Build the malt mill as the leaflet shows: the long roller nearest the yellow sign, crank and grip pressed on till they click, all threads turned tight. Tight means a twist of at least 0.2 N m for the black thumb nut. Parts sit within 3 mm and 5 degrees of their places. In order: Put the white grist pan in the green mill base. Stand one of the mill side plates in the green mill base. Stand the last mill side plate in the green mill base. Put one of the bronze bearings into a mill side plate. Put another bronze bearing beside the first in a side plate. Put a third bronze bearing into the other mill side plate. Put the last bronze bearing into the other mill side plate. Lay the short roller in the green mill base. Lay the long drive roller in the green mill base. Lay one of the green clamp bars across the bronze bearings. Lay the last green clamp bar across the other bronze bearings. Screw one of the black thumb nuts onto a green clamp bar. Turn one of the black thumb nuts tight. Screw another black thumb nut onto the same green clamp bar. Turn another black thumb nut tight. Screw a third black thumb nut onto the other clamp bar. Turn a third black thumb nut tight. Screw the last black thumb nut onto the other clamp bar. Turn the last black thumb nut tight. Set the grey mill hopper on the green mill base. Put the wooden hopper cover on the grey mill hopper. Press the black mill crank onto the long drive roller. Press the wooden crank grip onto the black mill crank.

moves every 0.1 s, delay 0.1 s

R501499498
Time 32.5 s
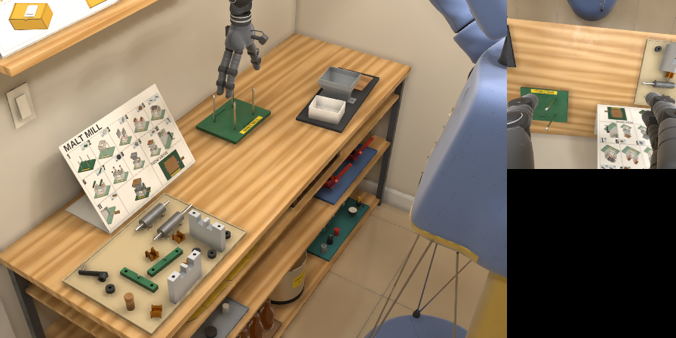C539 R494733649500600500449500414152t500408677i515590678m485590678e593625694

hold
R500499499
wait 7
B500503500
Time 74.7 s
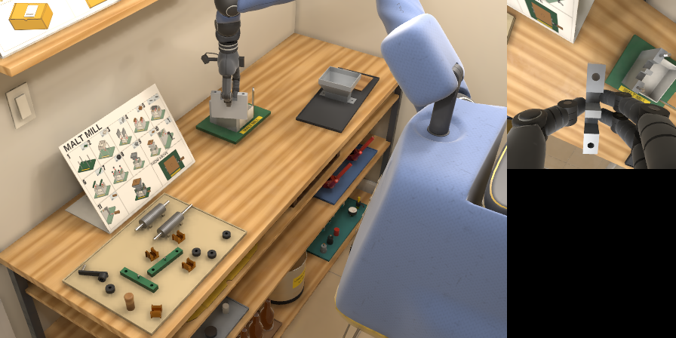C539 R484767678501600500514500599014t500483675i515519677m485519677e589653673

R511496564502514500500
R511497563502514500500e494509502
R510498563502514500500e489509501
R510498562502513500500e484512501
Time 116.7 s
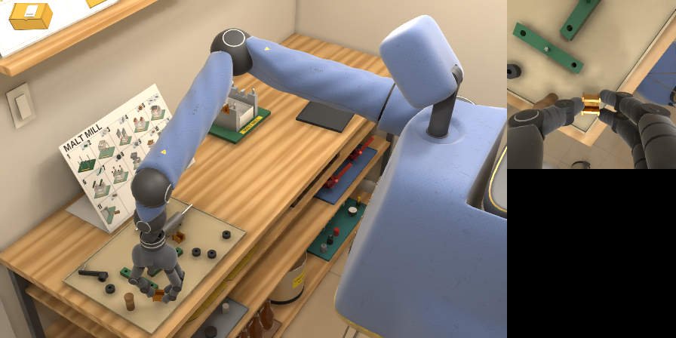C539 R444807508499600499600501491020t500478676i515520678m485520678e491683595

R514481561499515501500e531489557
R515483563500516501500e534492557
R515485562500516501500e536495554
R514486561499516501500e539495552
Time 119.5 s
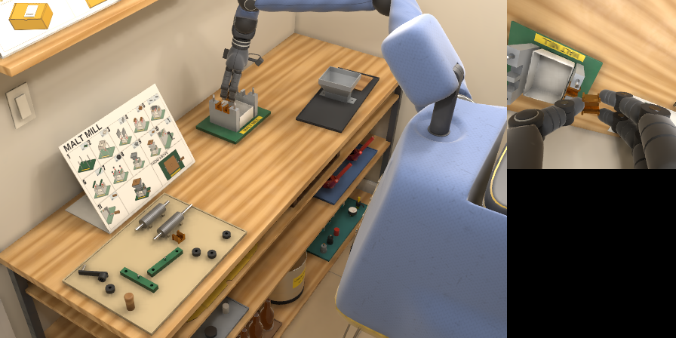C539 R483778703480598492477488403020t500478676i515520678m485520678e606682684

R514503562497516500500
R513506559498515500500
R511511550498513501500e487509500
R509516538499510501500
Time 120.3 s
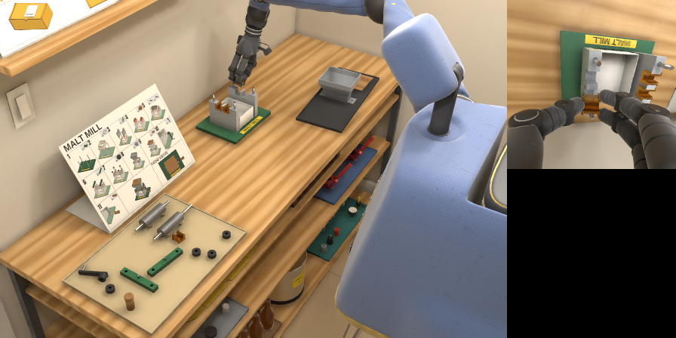C539 R491787739477597492449481416020t500478676i515520678m485520678e602689685

hold
hold
hold
R500498499
R500499498501501500500
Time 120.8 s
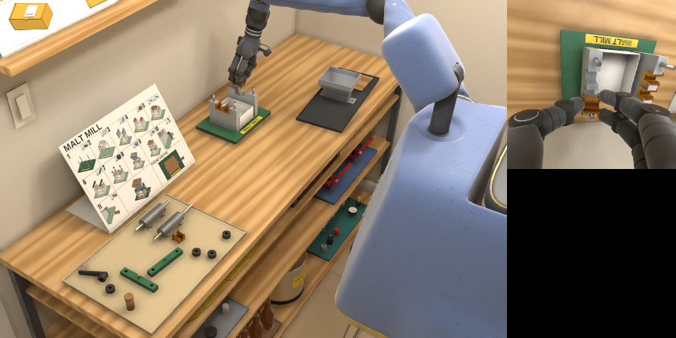C539 R491788739477597492449481416020t500478676i515520678m485520678e603689685

R500501496502501499500
R501502496502501499500
R501502497
R501503498
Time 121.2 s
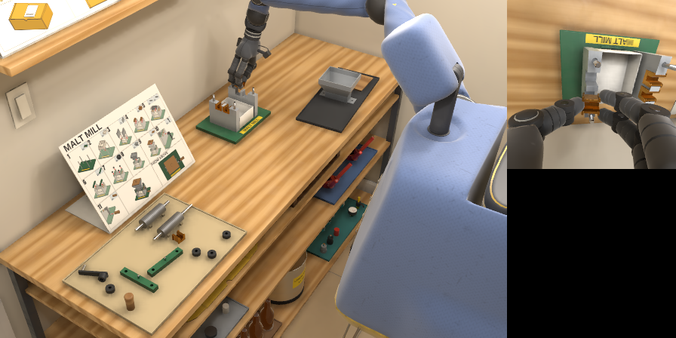C539 R491789738477597495448483416020t500478676i515520678m485520678e603689685

R500502498
R500501498
R501499497
R501498496t500515495i500486495
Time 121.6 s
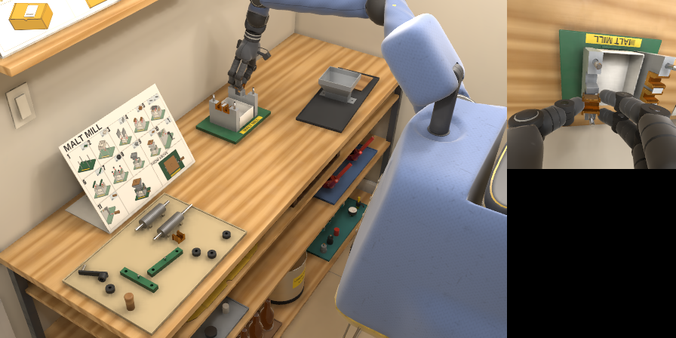C539 R491791738477597495448483416020t500478676i515520678m485520678e603690685

R499499496501500496500
R497500497502501491500
R495502497502501489500
R496502497502501489500e454490489
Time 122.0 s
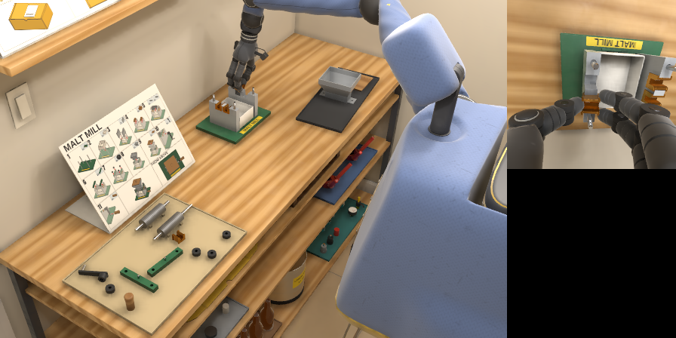C539 R490791738485599496446489416020t500477676i515520678m485520678e598689684

R498503498502500490500e458492489
R499501499502500492500
R500503499502500495500e475500493
R501504499
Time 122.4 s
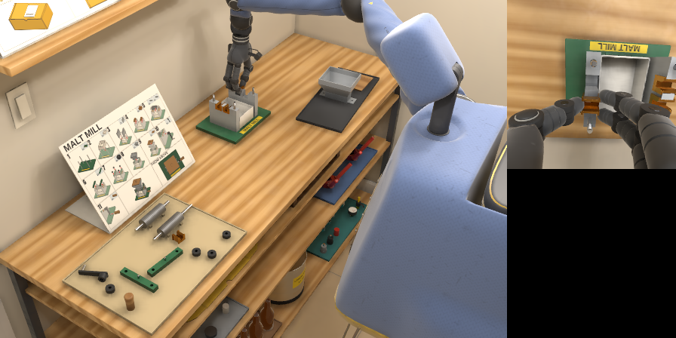C539 R489794738498600499445498416020t500477676i515520678m485520678e584685681

R501503498
R501503498
R500503498
hold
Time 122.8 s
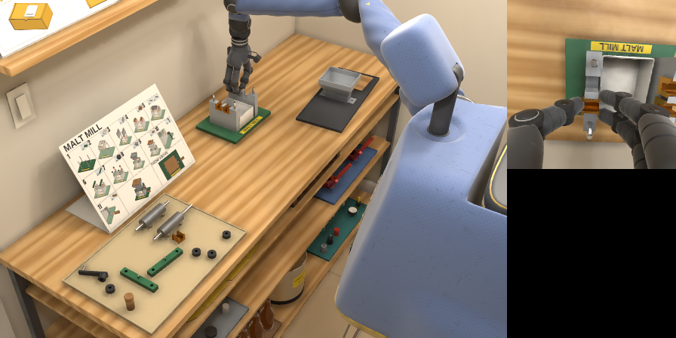C539 R489796738499600500445499416020t500477676i515520678m485520678e582685680

hold
Rt500513495i500490496m500490496
Rt500505499i500496499m500496499
Rt500499500i500501500m500501500
Rt500498500i500502500m500502500
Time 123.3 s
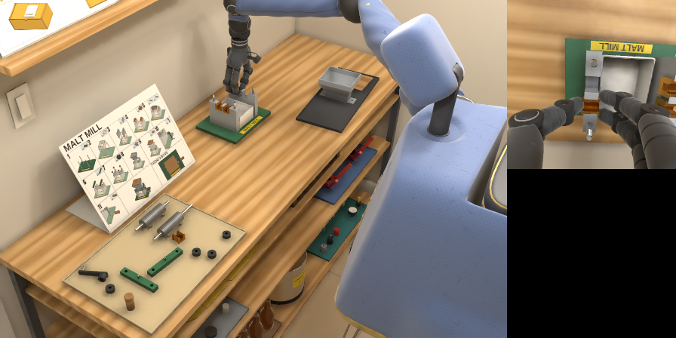C539 R489796738499600500445499416021t500477676i515520678m485520678e581686680

Rt500497500i500503500m500503500
Rt500496500i500504500m500504500
hold
Ri500503500m500503500
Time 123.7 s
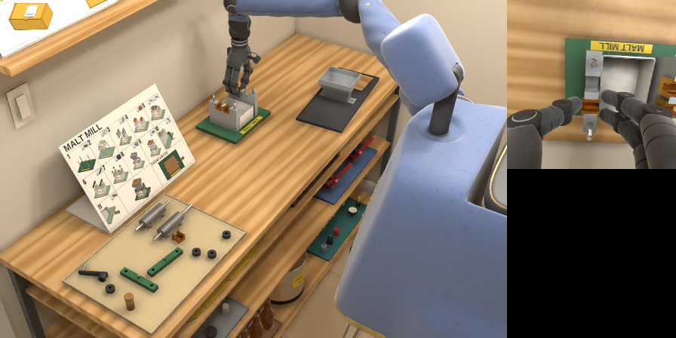C539 R489796738499600500445499416028t500473676i515524678m485524678e581686680

Ri500502500m500502500
Ri500502500
Rm500501500
R500492498
R500485496t500499500
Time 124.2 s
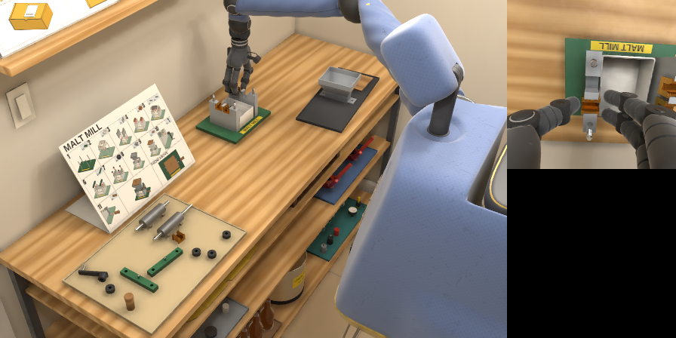C539 R489796738499600500445499416033t500472676i515527678m485527678e581686680

R498475488
R496467478500501500500e500481497
R491466461e502475496
R487472445500501500500e503480497
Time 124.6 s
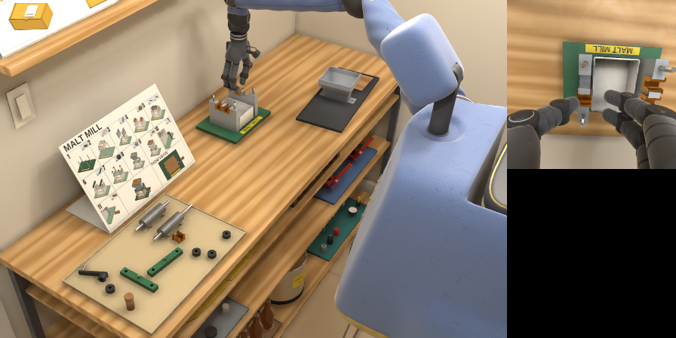C539 R488787733498600500445499417034t500471676i515527678m485527678e584680680

R486482437e501486497
R485490436499501499500e495483494
R484497434499502499500e491487494
R484500433e490495496
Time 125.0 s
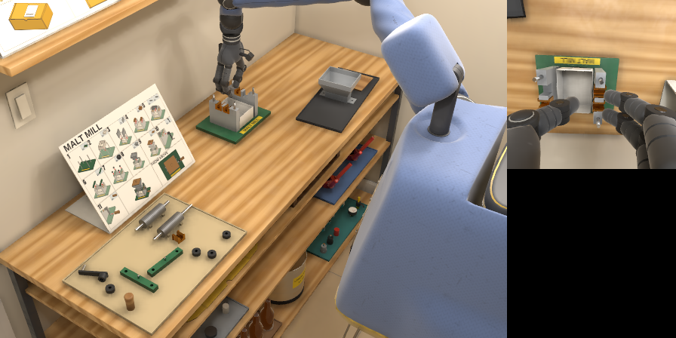C539 R482779708499600501444500417034t500471676i515528678m485527678e587670678

R484504433499501500500e488504498
R484505434498501500500e484505497
R485507435498501500500e479504495
R484509433499501500500e477505494
